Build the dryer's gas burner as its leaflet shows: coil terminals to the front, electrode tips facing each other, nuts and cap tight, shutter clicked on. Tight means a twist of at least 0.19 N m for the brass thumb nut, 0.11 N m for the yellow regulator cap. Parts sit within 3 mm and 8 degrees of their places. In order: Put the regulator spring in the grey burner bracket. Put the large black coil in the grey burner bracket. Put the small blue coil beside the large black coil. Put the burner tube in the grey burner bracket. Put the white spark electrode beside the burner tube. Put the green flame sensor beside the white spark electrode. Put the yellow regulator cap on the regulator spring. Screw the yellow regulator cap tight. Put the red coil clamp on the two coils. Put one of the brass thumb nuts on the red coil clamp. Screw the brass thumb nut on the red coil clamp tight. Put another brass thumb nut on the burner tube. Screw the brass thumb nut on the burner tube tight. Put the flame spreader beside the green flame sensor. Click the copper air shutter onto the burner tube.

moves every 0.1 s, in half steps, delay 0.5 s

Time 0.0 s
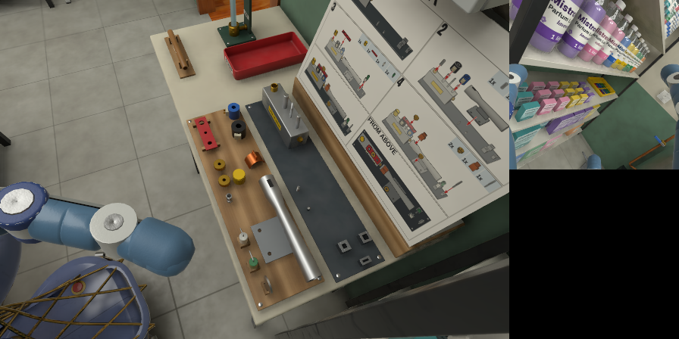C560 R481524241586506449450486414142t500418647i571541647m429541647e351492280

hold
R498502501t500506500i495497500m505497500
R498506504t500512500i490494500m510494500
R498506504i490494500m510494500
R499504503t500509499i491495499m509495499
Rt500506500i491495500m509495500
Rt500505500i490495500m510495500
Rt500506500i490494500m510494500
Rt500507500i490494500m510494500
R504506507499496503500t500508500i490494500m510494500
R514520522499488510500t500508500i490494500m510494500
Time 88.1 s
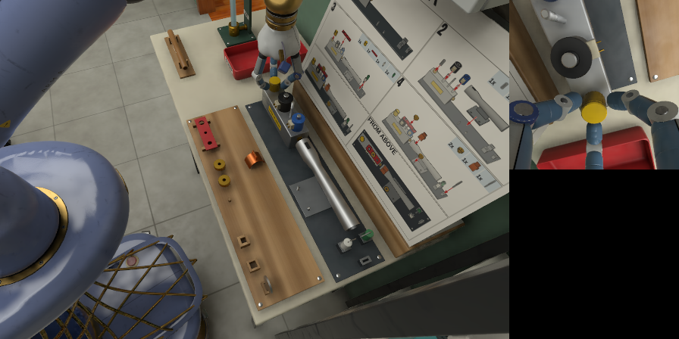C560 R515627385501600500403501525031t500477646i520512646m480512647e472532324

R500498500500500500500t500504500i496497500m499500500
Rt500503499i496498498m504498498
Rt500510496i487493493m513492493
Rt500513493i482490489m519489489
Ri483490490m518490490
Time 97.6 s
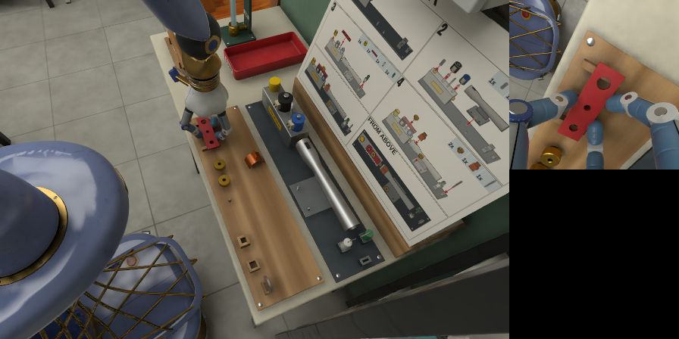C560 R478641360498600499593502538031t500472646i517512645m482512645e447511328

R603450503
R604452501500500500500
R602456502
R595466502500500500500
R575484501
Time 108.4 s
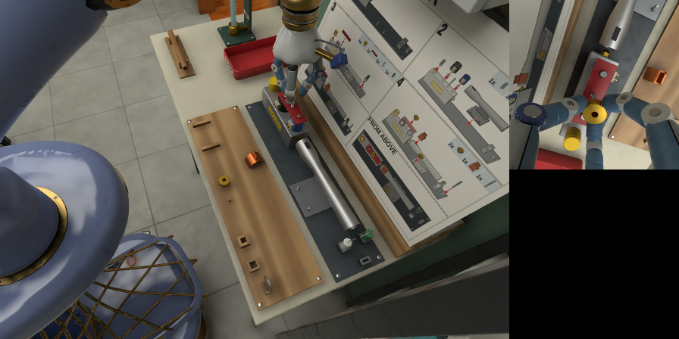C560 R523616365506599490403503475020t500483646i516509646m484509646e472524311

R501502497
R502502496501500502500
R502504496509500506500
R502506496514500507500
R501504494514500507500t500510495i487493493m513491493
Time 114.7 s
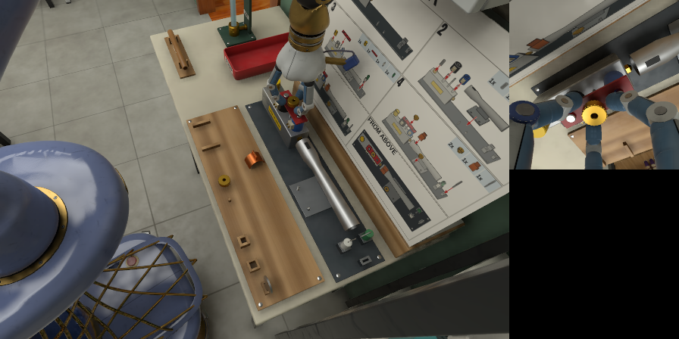C560 R523622364500600500438500421030t500477647i519512646m479511647e453526341

R500498500500380500500i501500501
R499500498500380500500
R499500498500380500500
R500500500501380502500
R500500500501382502500
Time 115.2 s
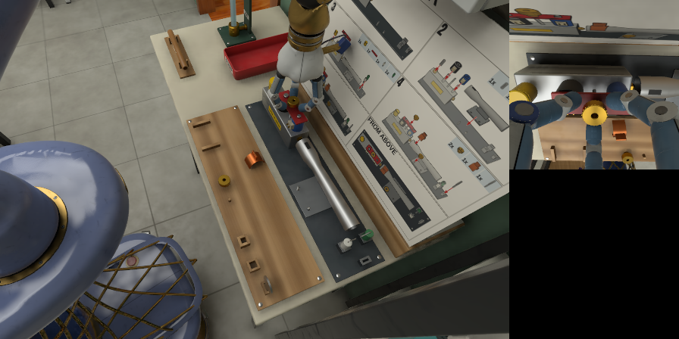C560 R523622364500600500510500401031t500476647i520511646m479511647e455523336

R500500500500382500500
R499500498500382500500
R500500500500380500500
R502500499500380500500
R500498500501380502500
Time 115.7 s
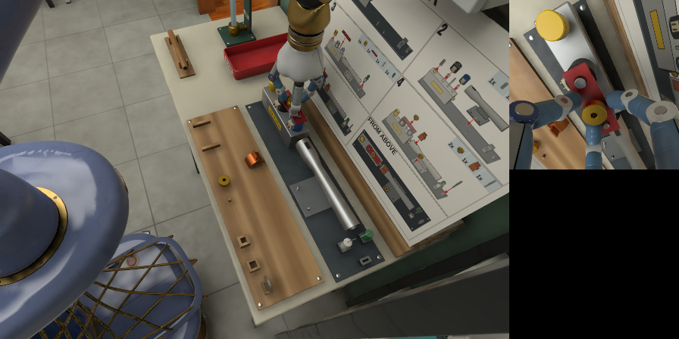C560 R523622364500600500593500462031t500477647i521512647m479511647e460521329

R500498500499382503500
R500500500498380501500
R500502500500380500500
R499500498500380500500
R499500498500382500500e522508468
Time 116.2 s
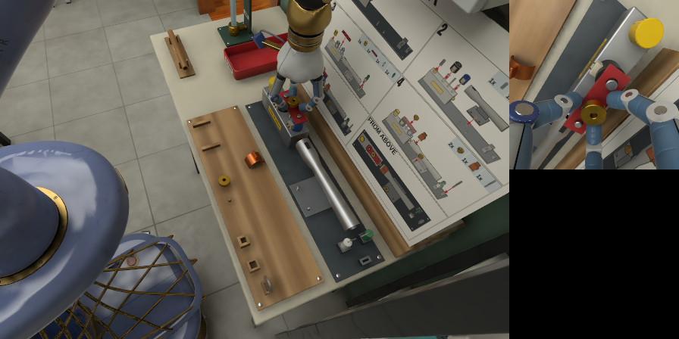C560 R523622364501600501577499564031t500477647i520512647m479511647e464521322

R500500500500382500500
R500500500500380500500
R500500500500380500500
R498500501501382502500
R500500500500382500500
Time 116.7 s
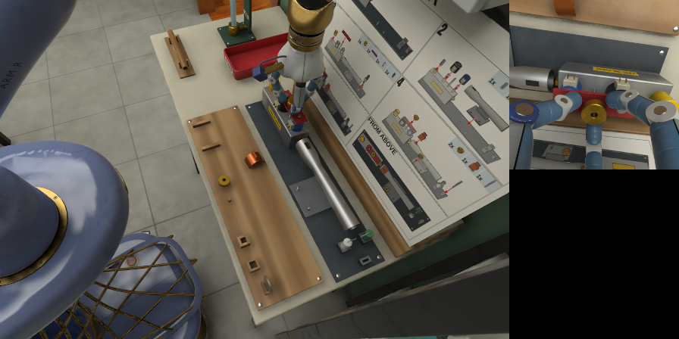C560 R523622364501600500490500600031t500477647i520511647m479511647e468522317

R500500500500380500500
R499500498500388500500t500503500i497499500m503499500
R500500500500428500500t500505500i495497500m504498500
R500500500500472500500t500505500i495497500m504498500
Rt500505500i495497500m505498500
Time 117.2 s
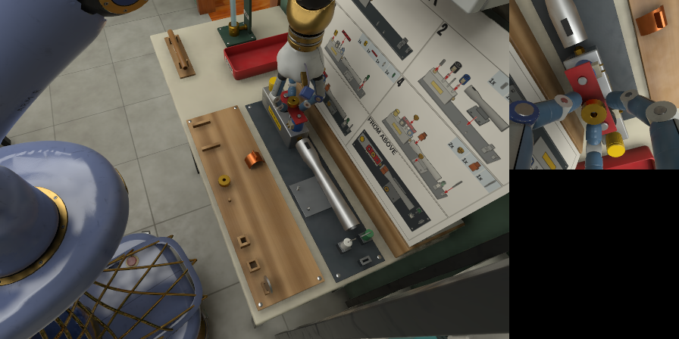C560 R523622364501600500404501529031t500477647i520511647m480511647e474525309

Rt500501500i499500499m505498500
Rt500505498i492496496m506497497
Rt500510495i486492492m512493493
Ri485492492
R500500500500508500500i486492493
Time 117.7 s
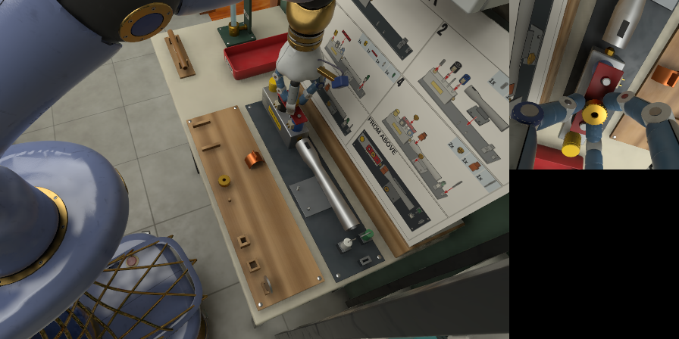C560 R523622364501600500403501475022t500481647i517509648m483509647e476527306

R500500500500548500500m511493494
R500498500500592500500
R500498500500616500500t500510495m512492493
R500498500500620500500t500511495i484492492m514492492
R500500500500620500500t500513494i482491490m516491491
R500498500500620500500i481490490
R500498500500620500500m516490491
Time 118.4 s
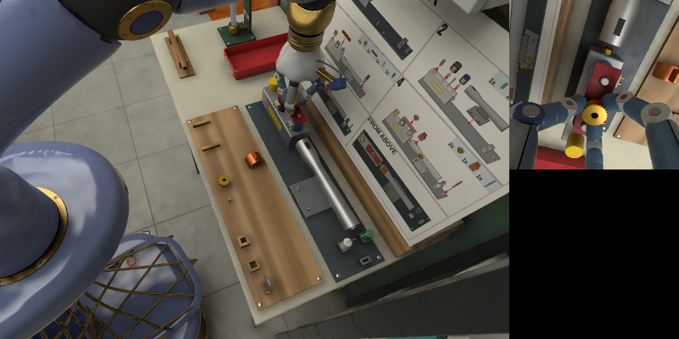C560 R523622364501600500400501498020t500482646i516509647m485509646e474526308

R500498500500618500500
R500498500500618500500
R500498500500620500500
R500498500500620500500
R500498500500620500500
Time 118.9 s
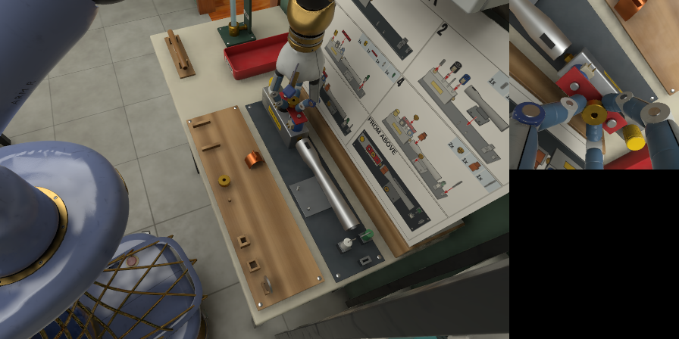C560 R523622364500600501451500587020t500482646i516509646m485509646e470523314

R500498500500620500500
R500498500500620500500
R500498500500620500500
R500498500500618500500
R500498500500618500500
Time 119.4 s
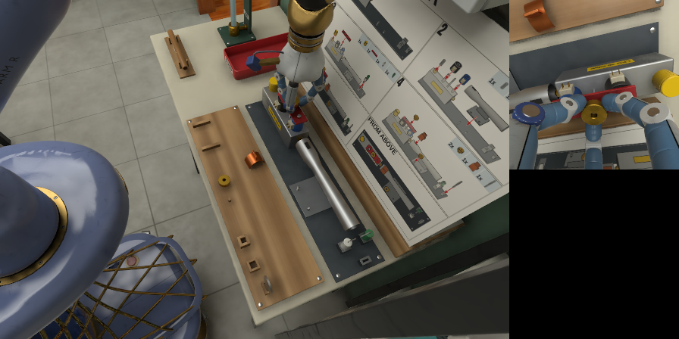C560 R523622364500600501554499584019t500482646i515508647m484508646e465521321

R500498500500620500500
R500498500500620500500t500514493i483490490m517491490
R500498500500620500500
R500498500499620498500
R500498500499620498500
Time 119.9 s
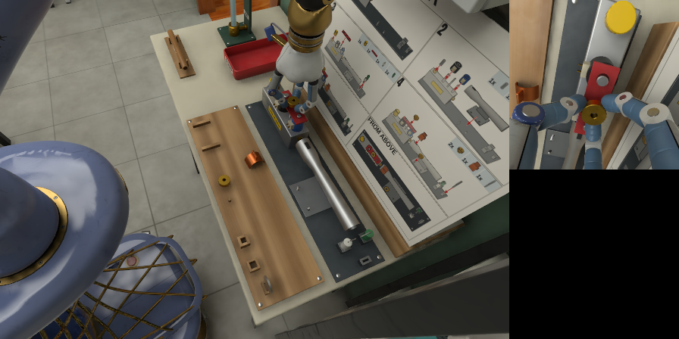C560 R523622364500600501600500503019t500482646i515509647m484508646e462521326

R500498500500618500500
R500498500500618500500
R500498500500620500500
R501498502500612500500
R501498502500572500500
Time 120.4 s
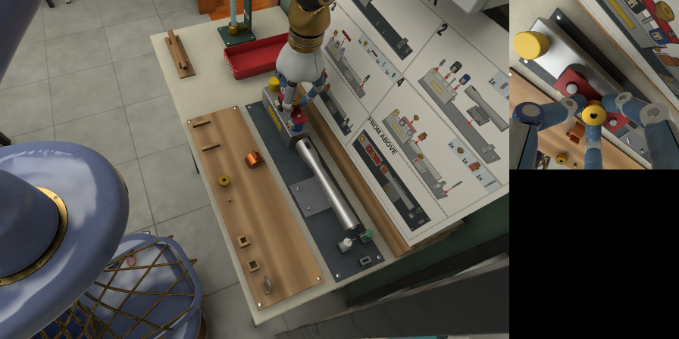C560 R523622364501600500540500408019t500482646i515509647m484508646e456523335

R500498500500528500500
hold
hold
Rt500508496i489492494m512494494
Rt500503499i496497498m504498498
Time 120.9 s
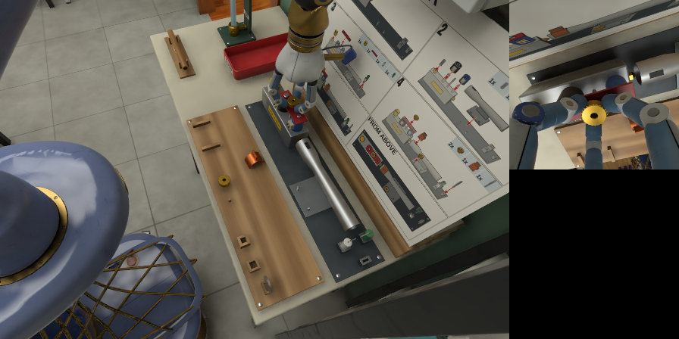C560 R523622364500600500449501414019t500483646i515509647m484509646e453525340

Rt500499500i501500500m499500500
Rt500499500i501501500m499501500
Rt500498500i501501500m499501500
Rt500498500i502501500m499501500
Rt500497500i503501500m497502500
hold
Ri502501500
Rt500499500
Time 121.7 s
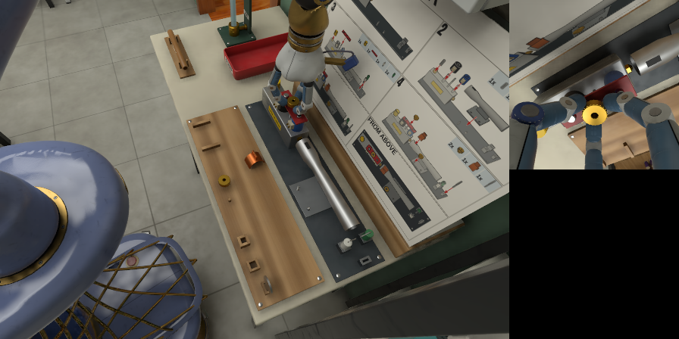C560 R523622364501600500439501421024t500480646i517511647m482510647e453525341

R500500500500492500500t500499500
R500500500500452500500t500499500
R500498500500408500500
R500498500500386500500
R500498500500382500500
R500500500500380500500
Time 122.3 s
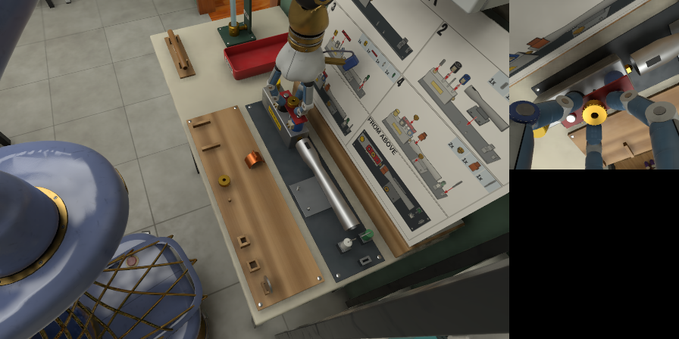C560 R523622364500600500439501421030t500478646i520512647m479512647e453525340

R499500498500380500500
R499500498500380500500t500499501
R500498500500380500500t500498501
R502500499500380500500t500499500
R500500500500382500500
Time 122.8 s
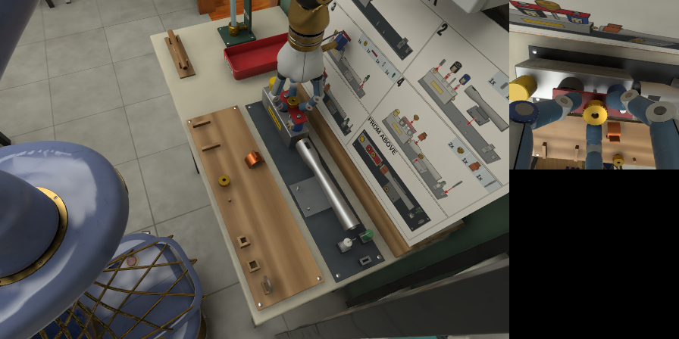C560 R523622364501600500520500402031t500477646i520512647m479512647e456523335

R500500500501382502500
R500498500501380502500
R502500499500380500500
R500500500500380500500
R500500500498380501500
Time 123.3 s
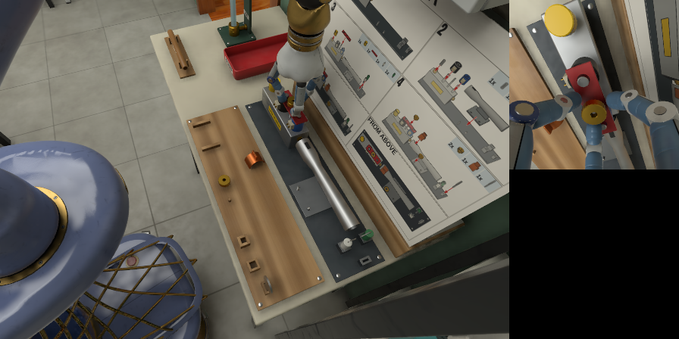C560 R523622364501600500593499462032t500476647i520512647m479512647e460521329

R499500498498382501500i501499500
R497500499500382500500i502500500
R500500500500380500500i502500500
R500500500500380500500i501500500
R500500500501382502500
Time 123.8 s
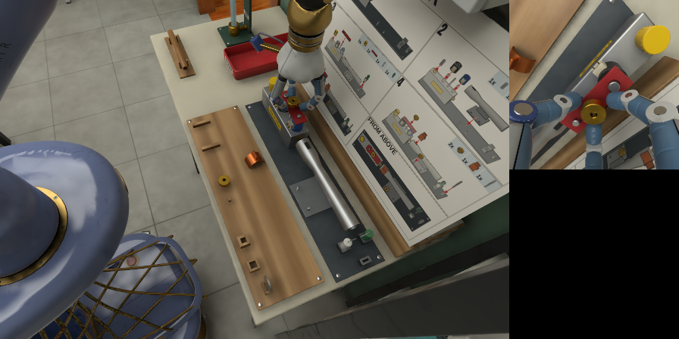C560 R523622364501600500569499572031t500476646i519512647m479512647e465521321

R500500500501380502500
R500500500500380500500
R500500500500380500500
R500500500500382500500
R500500500500382500500
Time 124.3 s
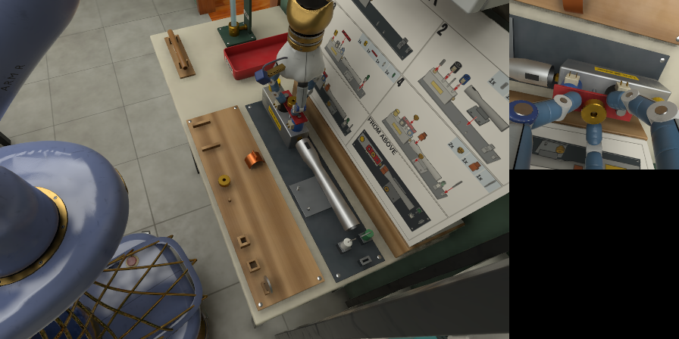C560 R523622364501600500469500595032t500476646i521512647m479512647e470523315

R497500499500388500500t500502500i497499500m503500500e520516472
R498500501500428500500t500505500i495498500m504499500
R502500499500472500500m504498500
R500500500t500505500i495497500m504498500
Rt500505500i499499500m504498500
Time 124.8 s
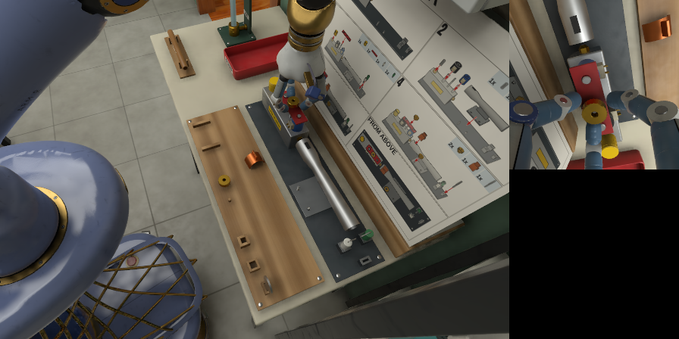C560 R523622364500600500402500518031t500476646i521512647m480511646e474526308

Rt500503499i495497498m504498499
Rt500508496i489493494m510494494
Rt500509495i486492492m512493493
R500500500500508500500
R500500500500548500500
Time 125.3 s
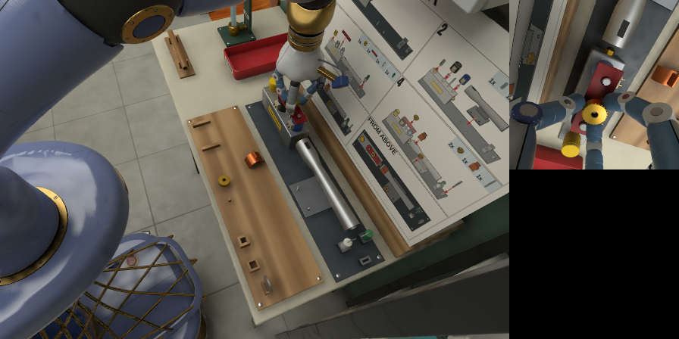C560 R523622364501600500403501475023t500481647i517510648m484510647e476527306

R500498500500592500500i488493494
R500498500500616500500t500509495i487493493m512493493
R500498500500620500500t500511495i485492492m513492492
R500498500500620500500t500512494i484491491m515491491
R500498500499620498500t500513494i483490490m516491491
R500498500499620498500
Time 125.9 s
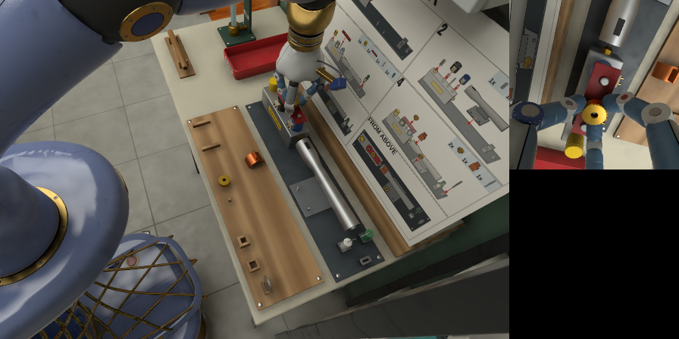C560 R523622364500600500400500498020t500482646i516509646m485509646e475526308

R500498500500620500500
R500498500500618500500
R500498500500618500500
R500498500500620500500
R500498500500620500500
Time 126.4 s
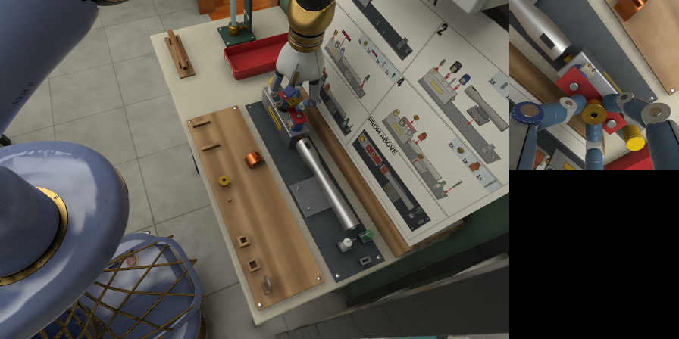C560 R523622364501600500451500587020t500482646i516509646m485509646e470523314

R500498500500620500500
R500496500500620500500
R500496500500620500500
R498498501499620498500
R498498501499618498500
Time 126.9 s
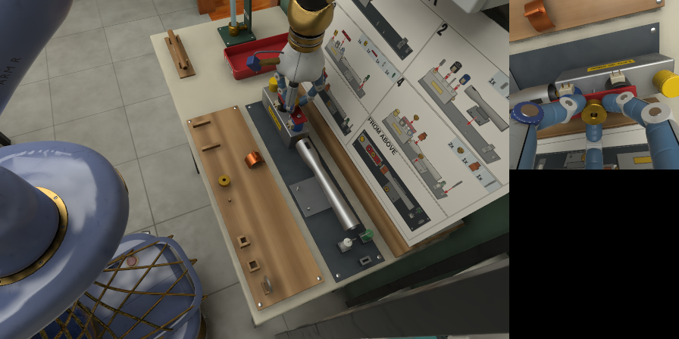C560 R523622364500600500544500590020t500482646i516509646m485509646e466522319

R500496500500618500500
R500496500500620500500
R500496500500620500500
R500496500499620498500
R500496500499620498500
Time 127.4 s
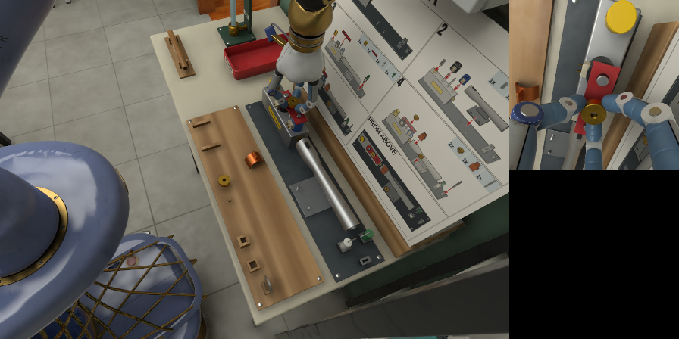C560 R523622364500600500600500492020t500482646i515509646m485509646e461521328

R501496502499620498500
R501496502502618499500
R500496500502618499500
R500496500500612500500i484490491m517489490
R500496500500572500500
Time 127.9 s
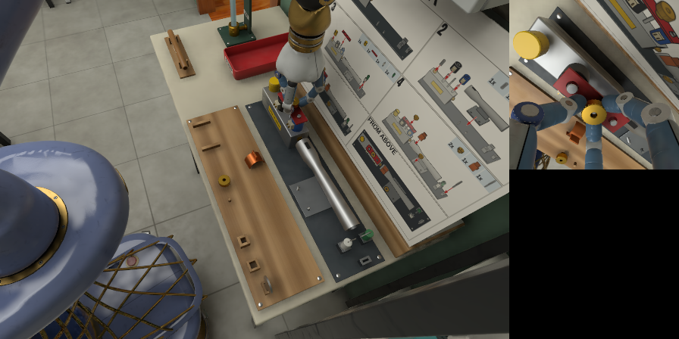C560 R523622364500600500540500408020t500482646i515509646m485509646e456523335

R500496500499528498500
hold
hold
Rt500509496i488492494m513492493
Rt500503499i496497498m505497498
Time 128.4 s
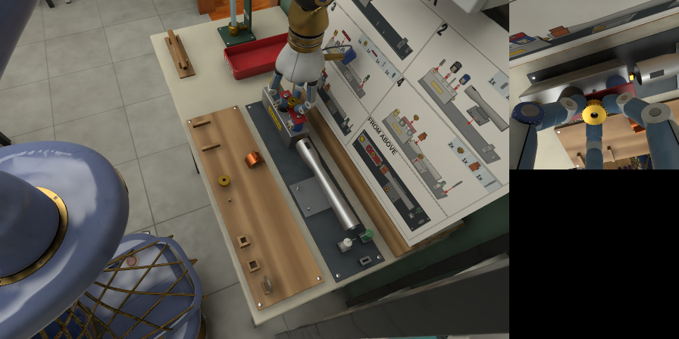C560 R523622364500600501449501414020t500483646i515510646m484509646e453525340

Rt500499500i501500500m499500500
Rt500499500i501501500m499501500
Rt500498500i501501500m499501500
Rt500498499i502501499m499501499
Rt500497499m498501499
Rt500498500
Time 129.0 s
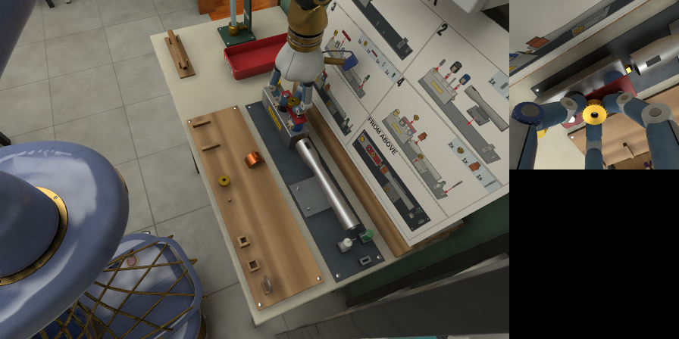C560 R523622364501600500439501421022t500482646i516510647m483509647e452525341

R500500500500492500500i502501500
R500500500500452500500t500499501
R500500500500408500500m499501501
R501500497498386501500t500499501
R500498500500382500500t500499500
R500498500500380500500t500499500
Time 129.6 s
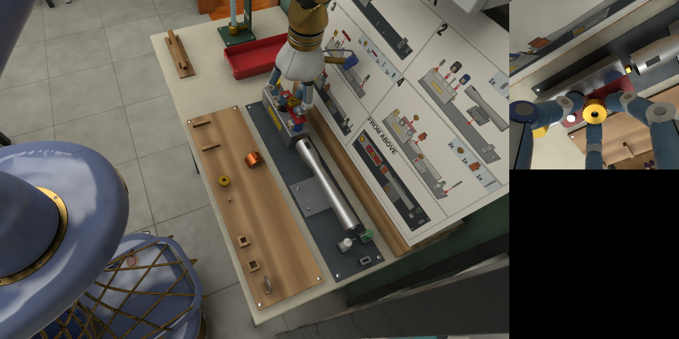C560 R523622364501600500439501421028t500478646i519512646m481511646e452525340

R499500498500380500500
R500500500500380500500
R500500500501380502500
R500500500498380501500
R500500500498382501500
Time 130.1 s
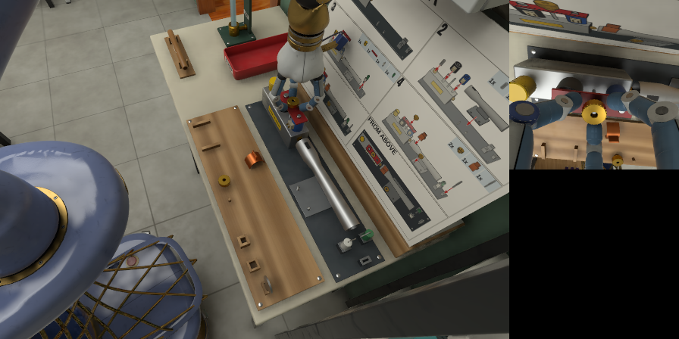C560 R523622364501600500510500400031t500477647i520512646m479512647e455523336

R500500500500382500500
R501498497501382502500
R499498498501380502500
R500500500500380500500
R500500500500380500500
